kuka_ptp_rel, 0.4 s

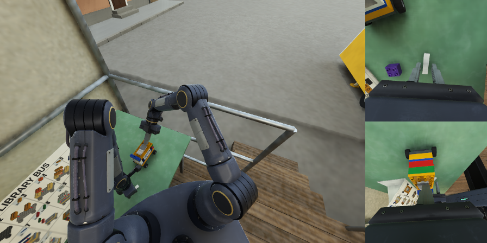R joints -13 68 -1 69 21 72 51, 468 49 132, -50 50 -71, -71 -71 0, 0. L joints -31 61 -35 138 -46 -14 -11, 273 182 28, 0 0 -100, -91 -41 0, 28. Torso joints 538. Base. Camera 45 -26 805, 58 -21 -79, -34 -94 0

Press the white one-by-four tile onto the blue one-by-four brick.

R: GRIP(0.2)
L: PTP_REL {A1 0.07, A2 3.10, A3 -0.19, A4 -1.04, A5 1.27, A6 -2.09, A7 -0.28}
